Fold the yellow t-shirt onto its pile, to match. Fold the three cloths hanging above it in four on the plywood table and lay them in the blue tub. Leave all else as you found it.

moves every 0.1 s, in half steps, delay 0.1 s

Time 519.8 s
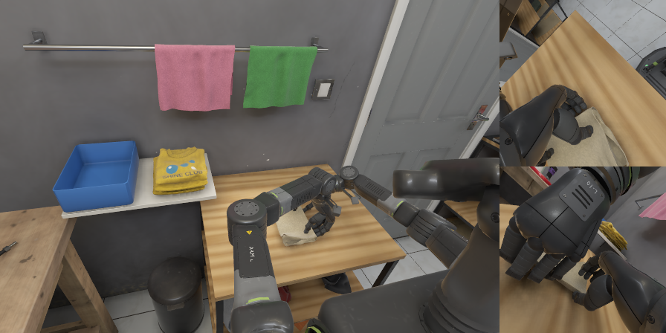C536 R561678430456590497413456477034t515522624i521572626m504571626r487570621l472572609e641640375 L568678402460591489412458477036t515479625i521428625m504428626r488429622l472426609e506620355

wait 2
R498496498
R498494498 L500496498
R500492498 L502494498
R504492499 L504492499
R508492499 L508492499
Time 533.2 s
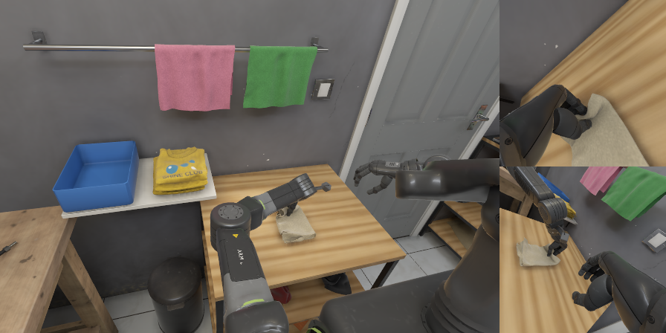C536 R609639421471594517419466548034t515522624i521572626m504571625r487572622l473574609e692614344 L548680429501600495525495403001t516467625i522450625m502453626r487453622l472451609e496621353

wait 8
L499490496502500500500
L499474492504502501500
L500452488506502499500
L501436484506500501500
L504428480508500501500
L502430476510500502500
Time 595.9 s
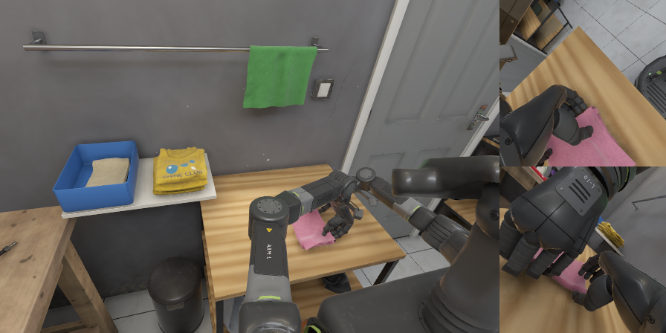C536 R576678430456590498413456478034t515522624i522572625m504571625r488570622l473573609e652641371 L583678400461591490411459477035t515479624i521428625m504429625r487429622l472428609e519618355

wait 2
R498496498 L498496498
R500494498 L500494498
R502492498 L502492498
R504492499 L504492499
R508492499 L508492499
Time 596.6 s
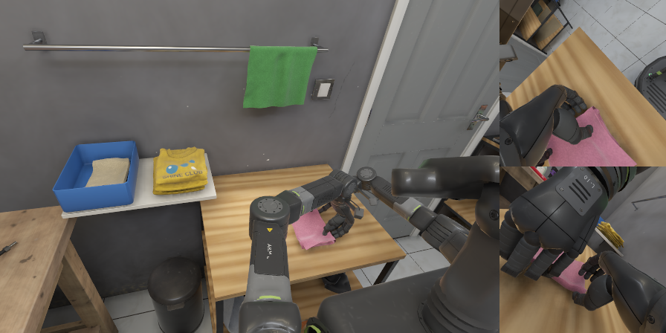C536 R577677430456590498413456478035t515522625i521572625m504571625r487572622l473574609e652641371 L584677400461591490411459478034t515478624i521428625m504428625r487428622l472427609e520617355

R514490501 L512492502
R518488503 L516490503
R520484504 L520486502
R520480504 L522478502
R520470504e511482504 L520470504
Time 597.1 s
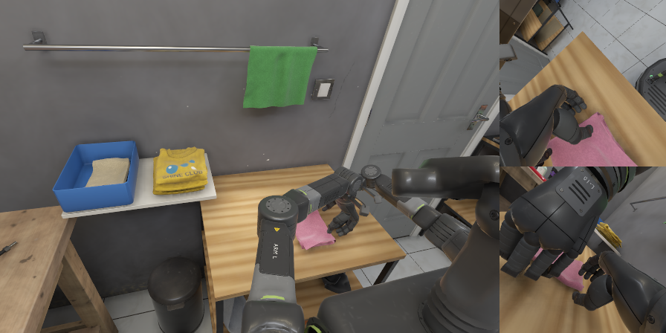C536 R582675431456590498413456478035t515522625i521572625m504571625r487572622l473574609e654640371 L589675402460591490412459478034t515478624i521428625m504428625r487428622l472427609e526616355

R516462501e511478506 L516462503
R510466500e508484503 L510466500
R502480498e502492502
hold
R498498498
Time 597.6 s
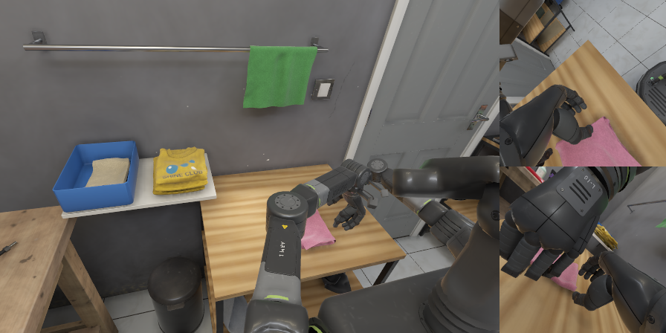C536 R584669432456590498413456478035t515522625i521572625m504571625r487572622l473574609e656636371 L591669402461591490411459478034t515478624i521428625m504428625r487428622l472427609e529613355

hold
hold
hold
R497496495 L497496495
hold
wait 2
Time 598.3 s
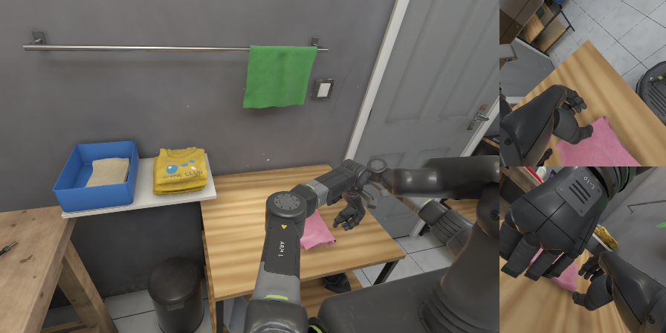C536 R584669431456590498413456478035t515522625i521572625m504571625r487572622l473574609e657636371 L591669402461591490411459477034t515478624i521428625m504428625r487428622l472427609e528613355

R511488498500502498500 L494490497501494496500
R522476500501508496500 L491482496502488490500
R536462501499514496500 L482470499505480485500e444486508
R545456498499518494500 L476464498507474483500
R548454494499520494500 L472464497507470483500
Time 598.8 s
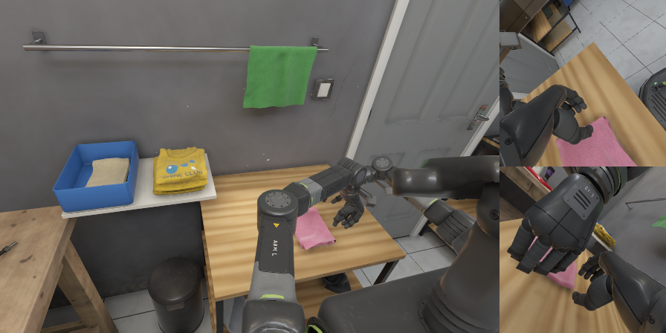C536 R590664432458591500410458485035t515522625i521572625m504571625r487572622l473574609e664633368 L589665402469594489412467467034t515478624i521428625m504428625r487428622l472427609e517610356

R546454494499522494500 L474470497507470483500
R542458491497524495500 L474480499507468485500
R538460491497524495500 L471488501506466489500
R537462488496526497500 L469494503508466491500
R535462486496526497500e547470466 L468496506508468491500
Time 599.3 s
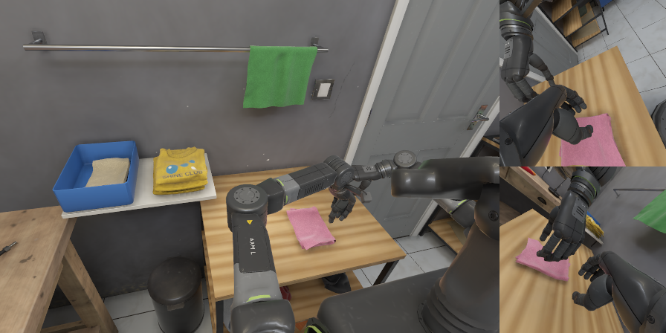C536 R602653431464593507407463505035t515522625i521572625m504571625r487572622l473574609e677628360 L583660403484598488422480441034t515478624i521428625m504428625r487428622l472427609e502609355

R533464484496526497500 L468498508508466491500
R532464481496528497500 L468498510507466493500
R528466479498528500500 L466498510507466495500
R529468477498528500500 L465498514507466495500
R525470476496530499500 L465498516505464497500e481492494
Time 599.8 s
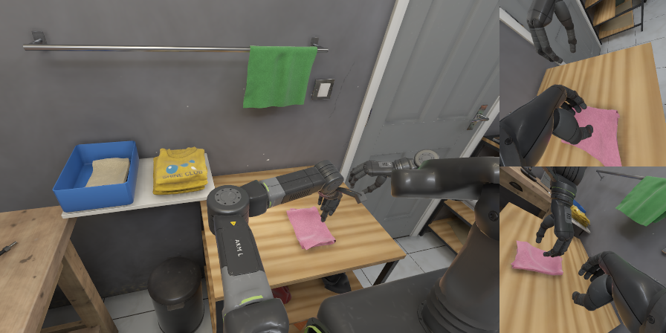C536 R611645427467594513411465529035t515522625i521572625m504571625r487572622l473574609e688620350 L575660406494599492442490419034t515478624i521428625m504428625r487428622l472427609e493609353

R523472476496530499500 L465498516505466497500e487490496
R516478479498524500500 L469498515502472498500
R509484481500516500500 L476498510502480498500
R504492489500508500500 L487500504502488500500
hold
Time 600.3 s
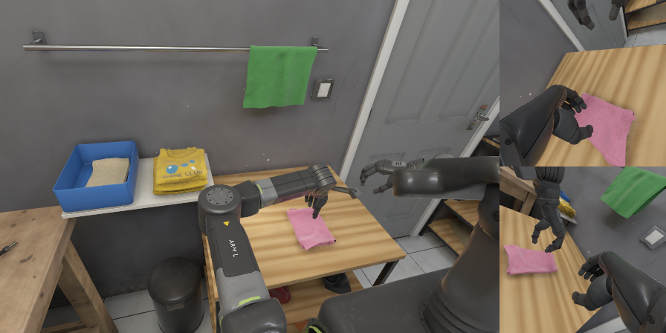C536 R615640422471594517419466547035t515522625i521572625m504571625r487572622l473574609e694614342 L568660410498600494464493407034t515478624i521428625m504428625r487428622l472427609e490608352

hold
R498498498500500500500
L498496500500500500500t500503500i500497500m500497500r500497500l500496500
L497498506500494500500t500506500i500495500m500495500r500494500l500494500
L498502514500486500500t500505500
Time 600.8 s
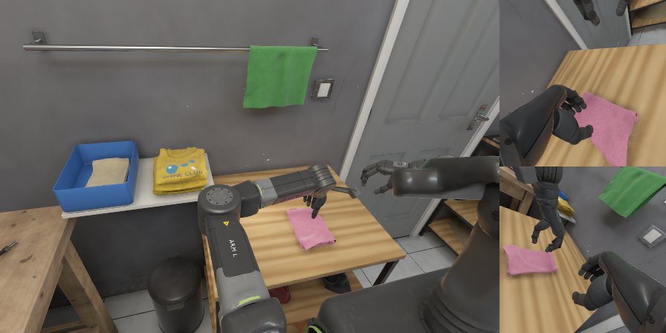C536 R616640422471594517419466548035t515522625i521572625m504571625r487572622l473574609e694614341 L568660411498600494466493406039t515480624i521426625m504426625r487425622l472423609e490608353

L498508524500478500500
L496512532500470500500
L492516533500466500500
L492520533500466500500
L492522533500468500500
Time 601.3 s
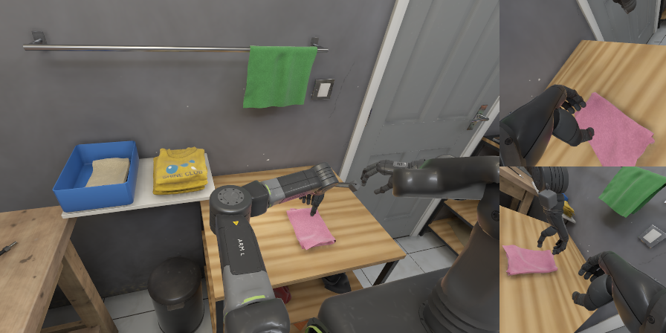C536 R616640422471594517419466548035t515522625i521572625m504571625r487572622l473574609e694614341 L567663418499600493489493401044t515483624i521423625m504423625r487422622l472421609e496609354

L492524533502466500500
L490526533502466500500e541508507
L490528531502468500500
L491534525504474501500e536528502
L495542515504482501500e529542497
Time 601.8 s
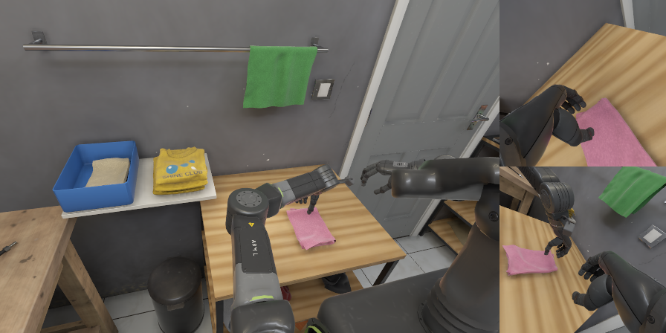C536 R616640422471594517419466548035t515522625i521572625m504571625r487572622l473574609e694614342 L565671427501600493518493402045t515483624i521423625m504423625r487422622l472421609e505612356

L497538506502490500500e519536495
L498528500
L498514498
hold
hold
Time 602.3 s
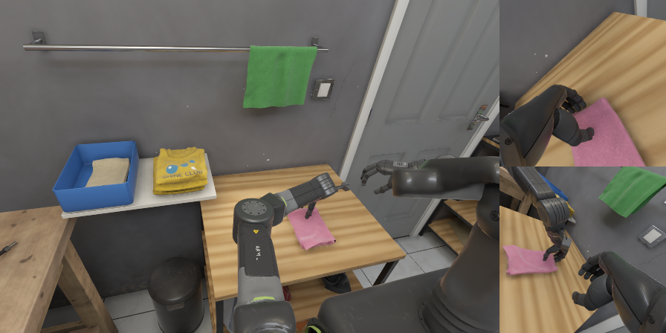C536 R616640422471594517419466548035t515522625i521572625m504571625r487572622l473574609e694614341 L564679429501600494524494403045t515483624i521423625m504423625r487422622l472421609e509619355

hold
L498498498
L498500498
L498504498
L498504498
hold
R498496498
L499498496
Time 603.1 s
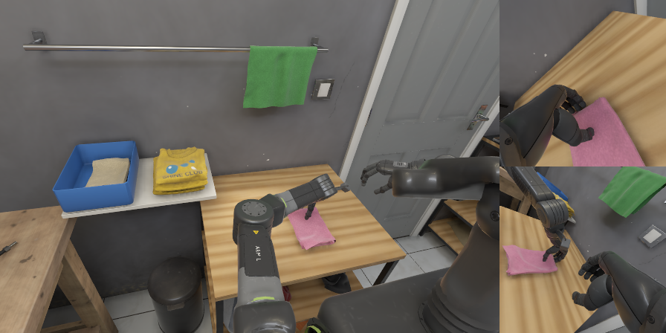C536 R616640422471594517419466548035t515522625i521572625m504571625r487572622l473574609e694614342 L564680429501600494524494403045t515483624i521423625m504423625r487422622l472421609e510620355

hold
L498498498
hold
L500500498
L498504498
L498504498
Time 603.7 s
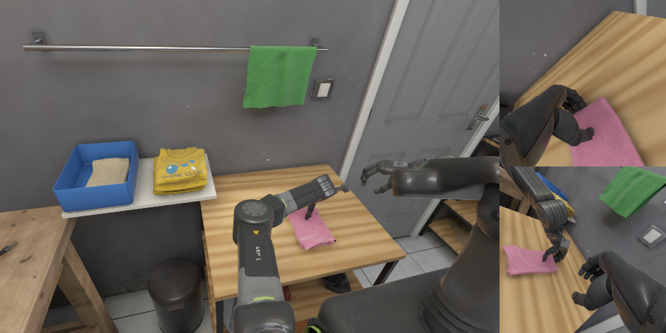C536 R616640422471594517419466548035t515522625i521572625m504571625r487572622l473574609e694614342 L565681428501600494524494403045t515483624i521423625m504423625r487422622l472421609e510621355

L498504498
hold
L499504496
Li501499501
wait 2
Lt500495500i500504500m500504500r500505500l500505500
Li500505500
Lt500495500m500504500r500506500l500505500
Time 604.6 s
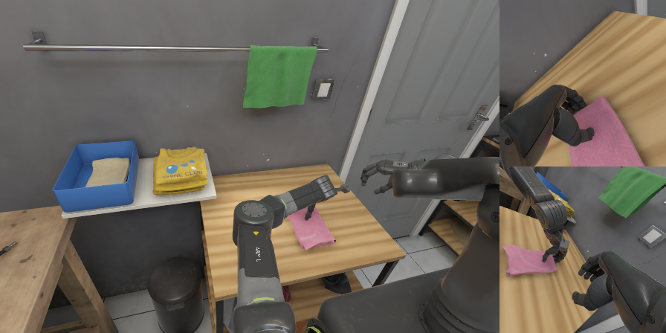C536 R616640422471594517419466548035t515522625i521572625m504571625r487572622l473574609e694614342 L564681429501600495524495403043t515482624i521424626m504424625r487423622l472422609e510621355

Lt500496500i500505500m500504500r500506500l501506500
Lt500496500i500506500m500504501r500506500
Lt500496500i500506500m500504501r500506500l500505500
L499504496t500496500i500507500m500505500r500506499l500505500
Lt500495500i500507500m500506500r500506499l500505500
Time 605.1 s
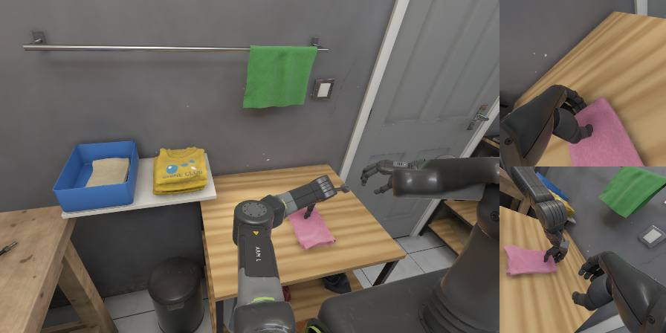C536 R616640422471594517419466548035t515522625i521572625m504571625r487572622l473574609e694614342 L564680429501600495524495403032t515476624i521428626m504431626r487433622l473430609e510621355

Lt500495500i500508500m500506500r500506500l500505500
L499504494t500495500i500508499m500505500r500505500l500505500
Lt500495500i500509499m500506500r500505500l500505500
Lt500494499i500508499m500506499r500506500l500505500
Lt500494500i500506500m500506500r500505500l500505500
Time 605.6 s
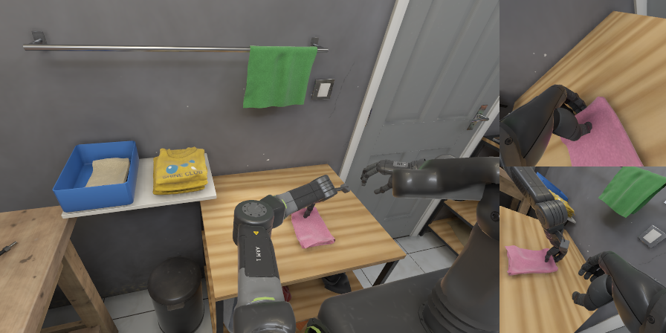C536 R616640422471594517419466548035t515522625i521572625m504571625r487572622l473574609e694614342 L565681428501600495524494403016t515471625i521439626m504440626r487442622l472439609e510621355

Lt500494500i500505500m500506500r500506500l500505500
L496504497t500496500i500505500m500505500r500506500l500505500
Lt500499499i500506500m500506499r500506500l500505500
Li500507499m500507499r501506499l500505500
Li500507499l501505500
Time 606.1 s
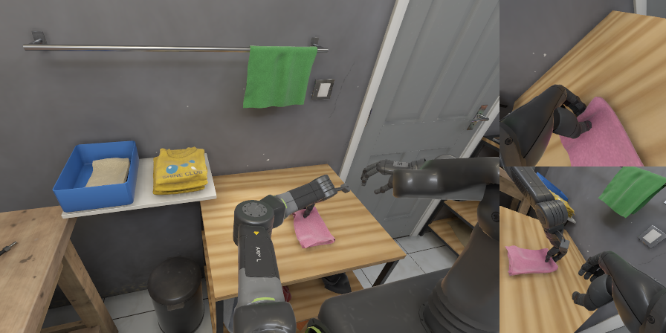C536 R616640422471594517419466548035t515522625i521572625m504571625r487572622l473574609e694614342 L565681428501600494524494403008t515470625i521446626m504447626r487450622l472447609e510621355

Lt500496499
Lt501486497i499506498m500502498r500501500
L499504496t502474492i499511495m500505497
Lt504465486i498516492m501508495
hold
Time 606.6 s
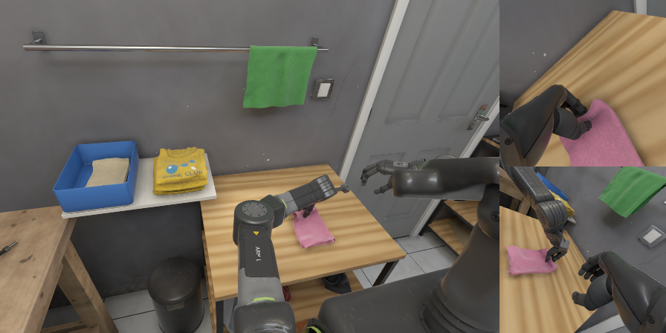C536 R616639422471594517419466548035t515522625i521572625m504571625r487572622l473574609e694614342 L564681428501600494524494403003t515467625i522450626m504450625r487453622l473451609e510621355

hold
L498504498
Li497517492
hold
hold
L498502498i499518492
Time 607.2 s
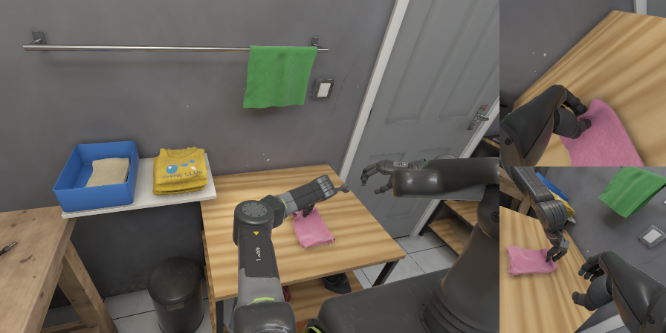C536 R616640422471594517419466548035t515522625i521572625m504571625r487572622l473574609e694614342 L565681428501600494524494403002t515466624i520449626m506449625r488453622l473451609e510621355

hold
L498504498
Lm499509495
L498504498t503468486
hold
Lm501510496
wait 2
Li498519492m502510495
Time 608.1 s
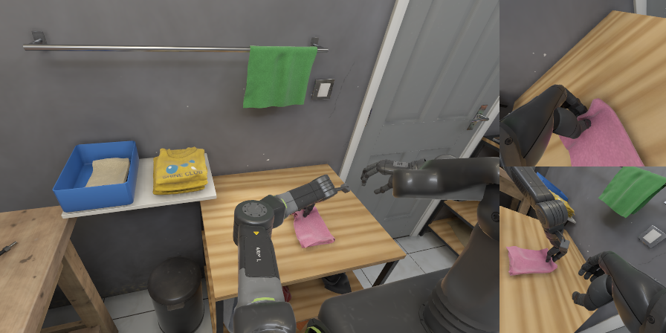C536 R616639422471594517419466548035t515522625i521572625m504571625r487572622l473574609e694614342 L565680428501600494524494403001t515466624i521449626m503450626r487453622l473451609e510621355

hold
Lt503467486
L498504498
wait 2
L499490496502500500500
L497474493504500501500
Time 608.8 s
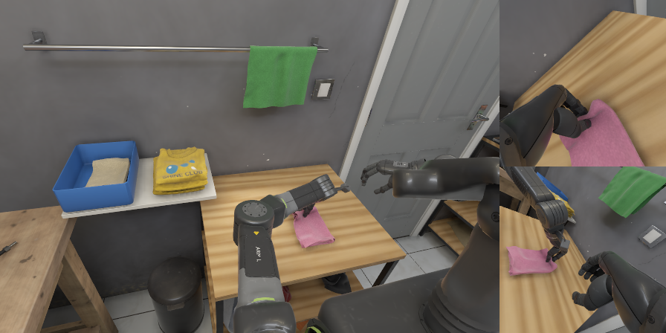C536 R616640422471594517419466548035t515522625i521572625m504571625r487572622l473574609e694614342 L565680428501600494524494403001t515466625i521450626m505450626r488453622l473451609e510621355

L498452489508500501500
L501434486510500502500
L502428480510500502500
L502430476510500502500e487462504
L502432476510500502500e487460502
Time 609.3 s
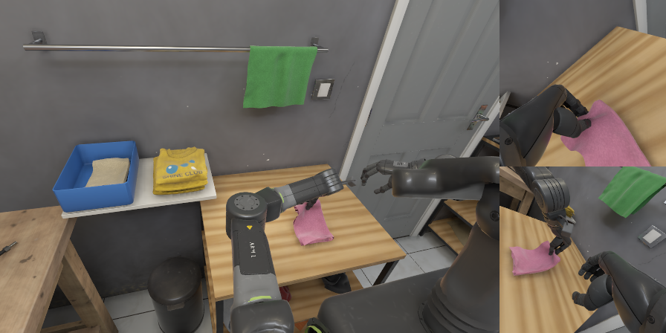C536 R616639422471594517419466548035t515522625i521572625m504571625r487572622l473574609e694614341 L565665425500600503524503403001t515466625i521450626m505450626r488453622l473451609e504613355

L500432478509500504500
L500430480508500503500
L495430481506500501500
L489432482506500501500
L485432483506500501500
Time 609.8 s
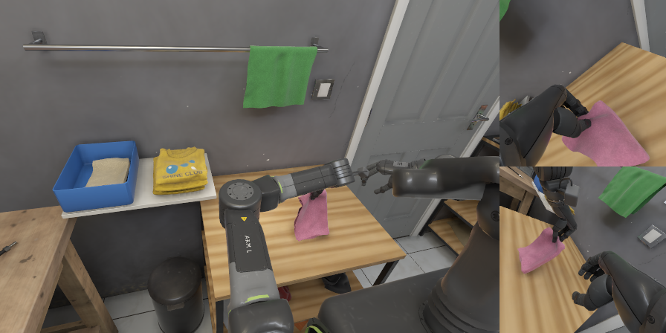C536 R616640422471594517419466548035t515522625i521572625m504571625r487572622l473574609e694614342 L564647421498599510524510403001t515466625i521450626m505450626r488453622l473451609e500604355

L480432484506500501500m500510494e483460495
L476436486504500501500e479460492
L478448488504500501500i498519491
L483462491m502510495
L491480494
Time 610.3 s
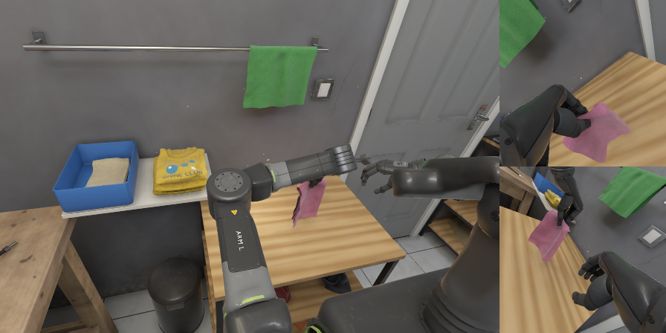C536 R616639422471594517419466548035t515522625i521572625m504571625r487572622l473574609e694614342 L559633418497599514524514404001t515465625i521449626m502450626r488453622l473451609e495596353

L496490497
hold
hold
L498498498
hold
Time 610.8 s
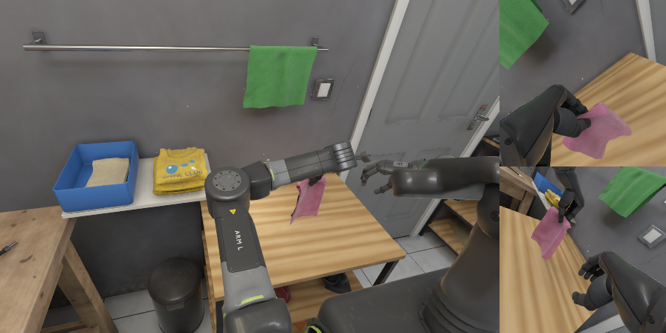C536 R616640422471594517419466548035t515522625i521572625m504571625r487572622l473574609e694614342 L559632418497599514524514404001t515465625i521449626m503450626r488453622l473451609e494596353

hold
hold
hold
hold
hold
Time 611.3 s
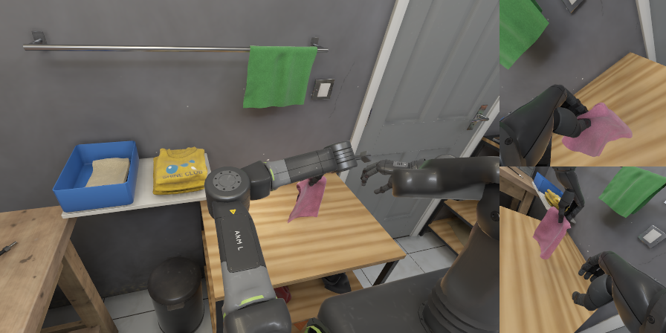C536 R616640422471594517419466548035t515522625i521572625m504571625r487572622l473574609e694614342 L559632418497599514524514404001t515465625i521449626m503450626r488453622l473451609e494596353

hold
hold
hold
hold
hold
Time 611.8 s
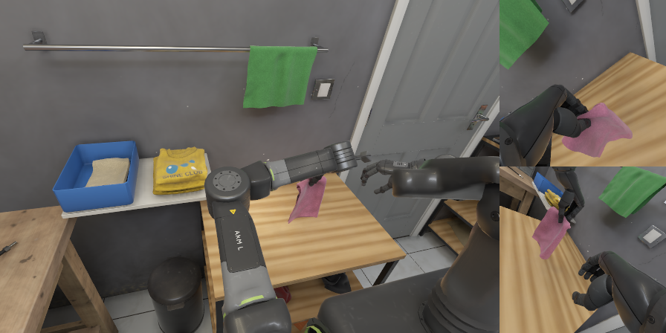C536 R616640422471594517419466548035t515522625i521572625m504571625r487572622l473574609e694614342 L559632418497599514524514404001t515465625i521449626m503450626r488453622l473451609e495596353

hold
hold
hold
hold
hold
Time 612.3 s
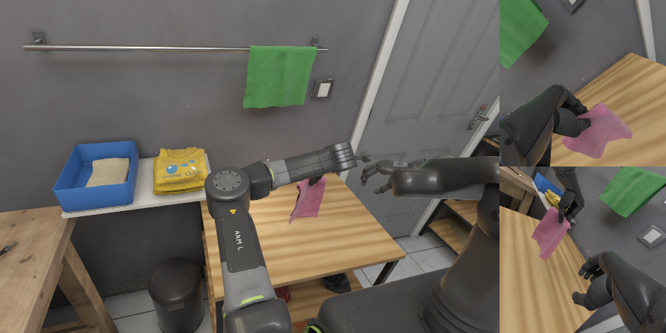C536 R616640422471594517419466548035t515522625i521572625m504571625r487572622l473574609e694614342 L559632418497599514524514404001t515465625i521449626m503450626r488453622l473451609e495596353

hold
hold
hold
R496492497498502502500 L485484495502500500500
R494486497493506503500 L467470490504500503500
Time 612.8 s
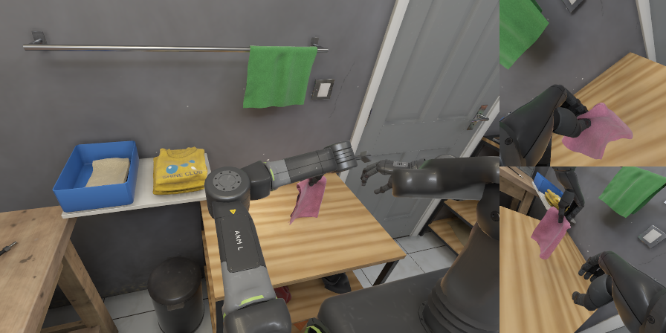C536 R616640422471594517419466548035t515522625i521572625m504571625r487572622l473574609e694614342 L559632418497599514524514404001t515465625i521449626m503450626r488453622l473451609e494596353

R492480499491508506500 L446452484506500501500
R492476497488510508500 L434444482506500501500
R491472496486512510500 L428436481508500501500
R491470496486512512500 L426438481508500503500e441468467
R491472496485514514500 L426440483508500501500
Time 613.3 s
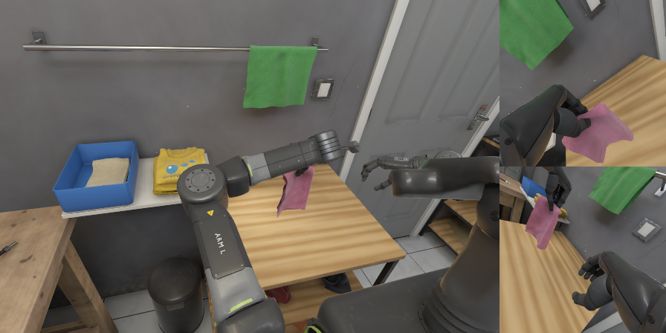C536 R613634421464593510427466559035t515522625i521572625m504571625r487572622l473574609e694614343 L542618414495598520524521405001t515465625i521449626m503450626r488453622l473451609e479589346

R491470496485516514500 L424444482508500501500
R489468496485516514500 L424446480508500501500
R489470496485518516500 L426450481506500503500
R489470496485518518500 L430454483506500503500
R489470494487520518500 L435458486506500501500
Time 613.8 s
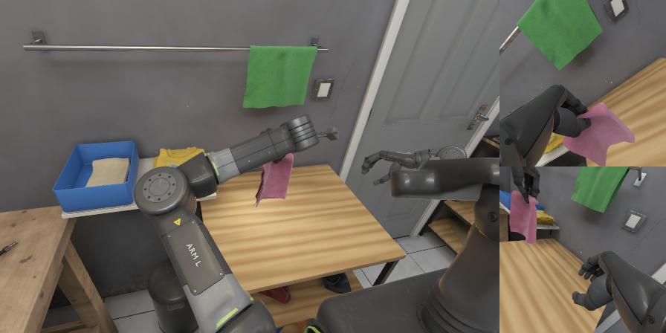C536 R611627421454589504441466573035t515522625i521572625m504571625r487572622l473574609e694613343 L525606411493596526523527406001t515465625i521449626m503450626r488453622l473451609e467586338

R489472494487520516500 L437462487506498501500e464490463
R489472494487520516500 L440464485506498501500e464492463
R487472494489520518500 L440466485506500501500e466494463
R487474494489520518500 L439470487504500501500e466500463
R487474494491520519500 L437470487504500501500e468502464
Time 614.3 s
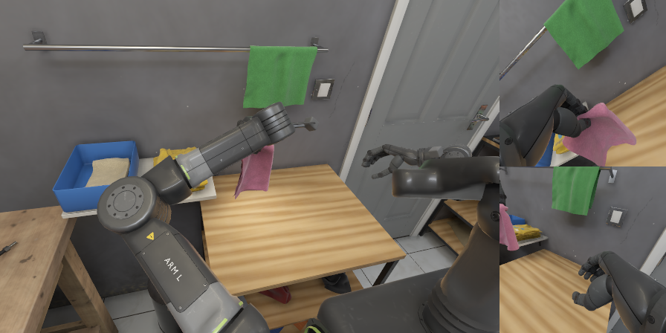C536 R607619420440580504462468587035t515522625i521572625m504571625r487572622l473574609e695611340 L507596407492595531523532408001t515465625i522449626m503450626r488453622l473451609e455585327

R487474494491520519500 L435470486504500501500e467502459
R485470491492520519500 L433470486504500501500
R483470491492520521500 L431470486504500503500
R481468491494520521500 L428472485504500503500
R479470490494522521500 L424474484504500501500
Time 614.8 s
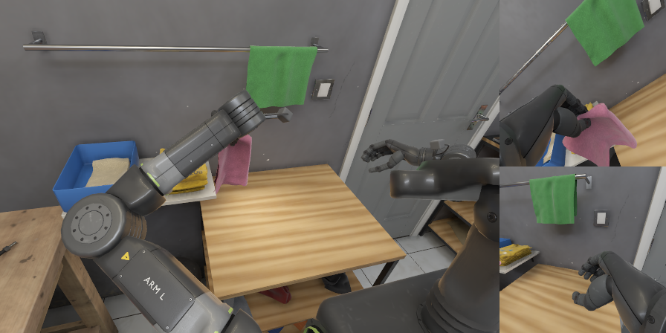C536 R603612419428568510485470594035t515522625i521572625m504571625r487572622l473574609e696610339 L490588405491594534523535409001t515465625i522449626m503450626r488453622l473451609e447586316

R477470490494522521500 L423476486504500499500
R477470490494520521500 L423478486504500501500
R479474490497516518500 L437482489
R485480493499512514500 L453486489e487502473
L476492496e494498487
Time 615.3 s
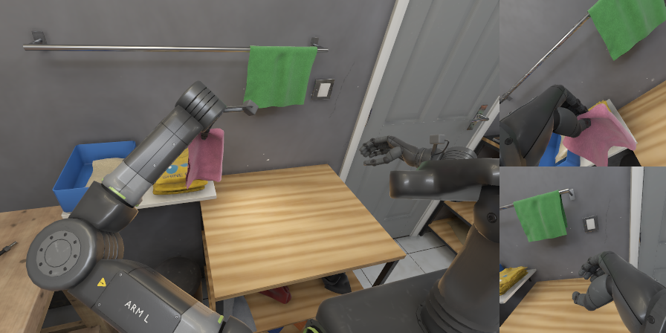C536 R598605417420556520505472596035t515522625i521572625m504571625r487572622l473574609e696610339 L473584402491593536522537410000t515465625i522448626m503450626r488453622l473451609e442588308

R498496498500502502500 L492496497e499498496
hold
hold
hold
hold
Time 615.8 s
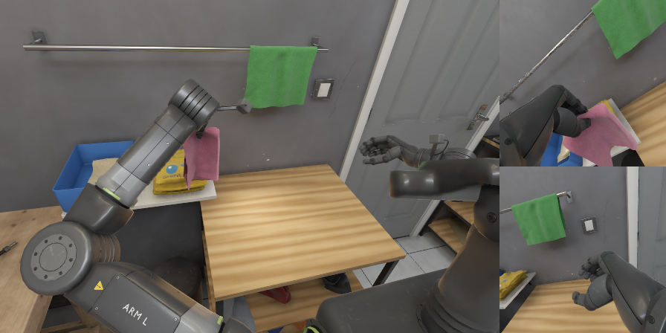C536 R598605417420555521506472596035t515522625i521572625m504571625r487572622l473574609e696610340 L472584402491593536522537410000t515465625i522448626m503450626r488453622l473451609e442588307

B500501500
B501507500
B503518500
B504530499
B505540499
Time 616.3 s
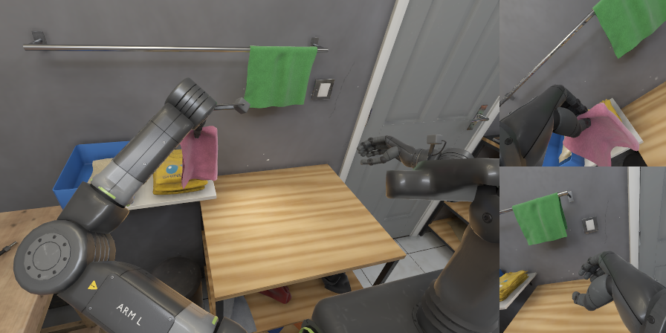C536 R594605417419555521506473596035t515522625i521572625m504571625r487572622l473574609e692610339 L469583401490593536522538410000t515465625i522448626m503450626r488453622l473451609e438588307

B507548499
L496498497 B508556499
B508561499
B509564498
B509564498
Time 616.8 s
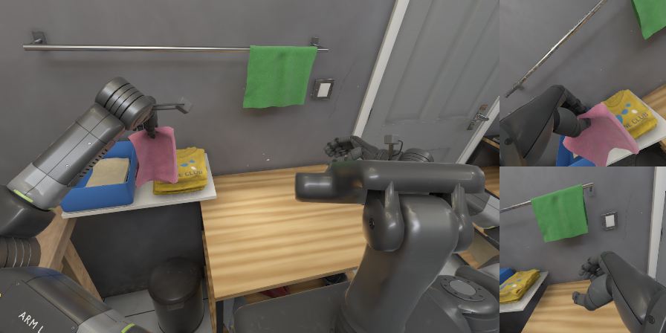C536 R561605413420555521506472596035t515522625i521572625m504571625r487572622l473574609e659610335 L435584398491593536522537410000t515465625i522449626m503450626r488453622l473451609e405588303

B509565499
B508561499
B508557499
B507550499
B505540499
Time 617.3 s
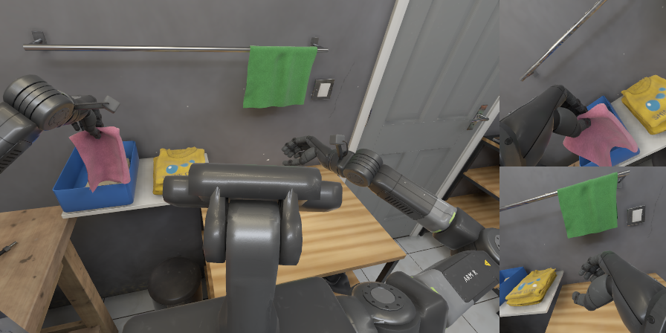C536 R529605409420556522507472596035t515522625i521572625m504571625r487572622l473574609e628610330 L403584395491593536522537410000t515465625i522448626m503450626r488453622l473451609e373588300

B504530499
B503520500
B501509500
hold
hold
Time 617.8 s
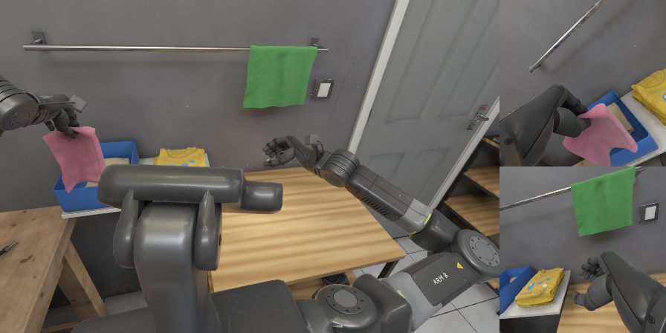C536 R521605408420556522507472596035t515522625i521572625m504571625r487572622l473574609e618610329 L395584394491593536521537410000t515465625i522448626m503450626r488453622l473451609e364588299

hold
hold
hold
hold
hold
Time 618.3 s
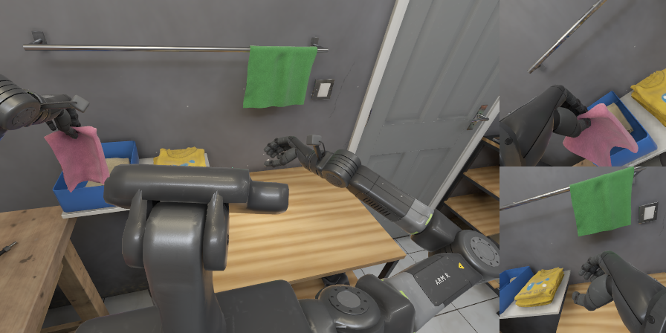C536 R521605408420556522507472596035t515522625i521572625m504571625r487572622l473574609e618610329 L395584394491593536521537410000t515465625i522448626m503450626r488453622l473451609e364588299

hold
hold
hold
hold
hold
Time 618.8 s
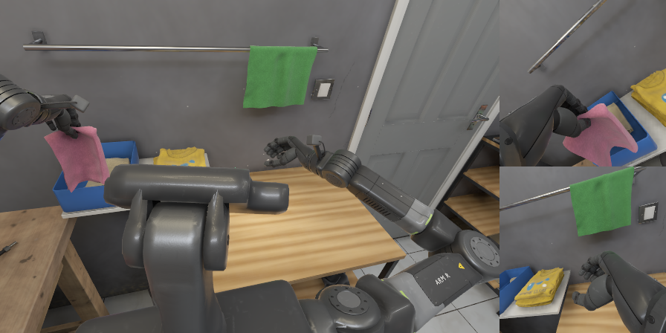C536 R521605408420555522507472596035t515522625i521572625m504571625r487572622l473574609e618610329 L395584394491593536521537410000t515465625i522448626m503450626r488453622l473451609e364588299

hold
hold
L493498507
L485500518498500500500
L476504532496498499500
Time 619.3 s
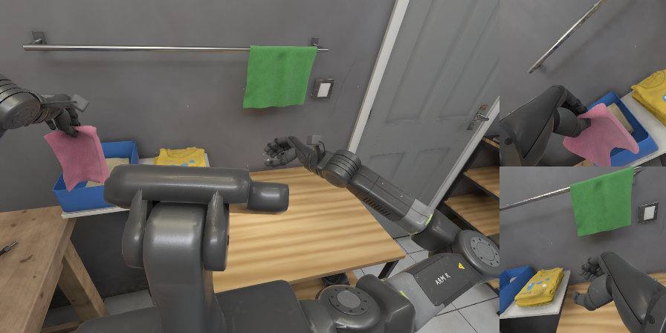C536 R521605408420555522507472596035t515522625i521572625m504571625r487572622l473574609e618610329 L394584395491593536521537410000t515465625i522448626m503450626r488453622l473451609e364588299

L473510538
L476524532496498499500
L484538521496498497500
L490546508496500497500
L496552501
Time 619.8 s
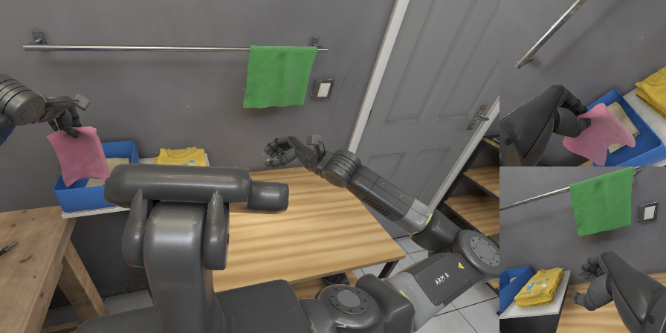C536 R521605408420556522507472596035t515522625i521572625m504571625r487572622l473574609e618610329 L389592403493594532523533408001t515465625i522449626m503450626r488453622l473451609e365591303

L498554498498500500500
L500556498e492518490
L500554500498500500500
L499552506496500499500
L495548517
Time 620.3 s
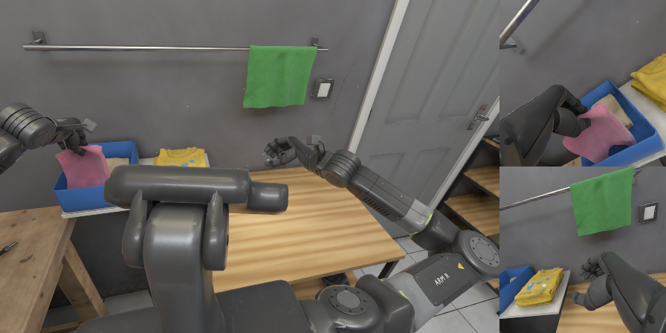C536 R521605408420556522507472596035t515522625i521572625m504571625r487572622l473574609e618611329 L389606404493595530523531408001t515465625i522449626m503450626r488453622l473451609e363597301

L491544527498500500500
L489538537
L491532541
L490528545
L488524547500500500500
